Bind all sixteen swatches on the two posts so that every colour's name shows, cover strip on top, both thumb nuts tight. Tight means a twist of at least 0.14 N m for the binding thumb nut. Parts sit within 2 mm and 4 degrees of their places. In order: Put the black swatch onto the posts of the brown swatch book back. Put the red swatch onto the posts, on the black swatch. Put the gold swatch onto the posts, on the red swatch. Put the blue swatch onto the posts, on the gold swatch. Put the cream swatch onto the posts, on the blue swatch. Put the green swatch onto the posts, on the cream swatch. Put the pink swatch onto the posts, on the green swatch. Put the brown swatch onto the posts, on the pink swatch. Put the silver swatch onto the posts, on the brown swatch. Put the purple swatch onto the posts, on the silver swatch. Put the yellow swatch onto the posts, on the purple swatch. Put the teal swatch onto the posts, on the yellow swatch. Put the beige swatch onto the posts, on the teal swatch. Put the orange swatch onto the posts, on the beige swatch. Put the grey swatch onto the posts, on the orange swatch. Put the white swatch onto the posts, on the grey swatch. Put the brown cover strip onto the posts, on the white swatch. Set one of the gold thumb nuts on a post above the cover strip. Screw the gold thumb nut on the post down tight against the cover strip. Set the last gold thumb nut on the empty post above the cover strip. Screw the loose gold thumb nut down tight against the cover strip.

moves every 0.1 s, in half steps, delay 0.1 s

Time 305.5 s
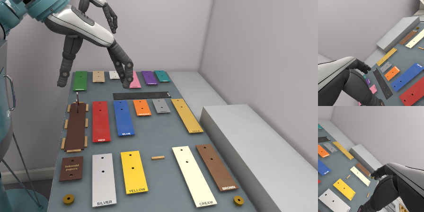C532 R471548349500600500597500525096t515488623i521606624m504606625e433534279 L450547442500600500403500474096t515512623i521394624m504394625e397517501

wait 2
R500502500 L500502500
Re497496497 Le497496501
Re495490496 Le497492501
R500500500e493488495 L500500500e497488501
Re491488494 Le497488503
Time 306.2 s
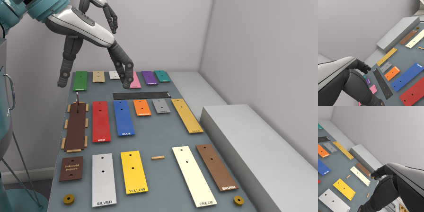C532 R471548349500600500597500525096t515488623i521606624m504606625e432533279 L450548442500600500403500475096t515512623i521394624m504394625e397516501

Re490486494 Le495486502
Re490482494 Le495484502
R500502500e490480494 Le495482502
Re488478493 Le495480502
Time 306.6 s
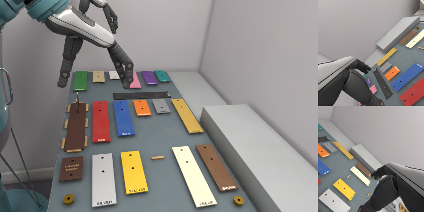C532 R471548349500600500597500525096t515488623i521606624m504606625e430530278 L450548442500600500403500475096t515512623i521394624m504394625e396513502

Re488476493 Le493480501
Re488476493 Le493478501
Re488474493 L500502500e495478502
Re488470493 Le495474502
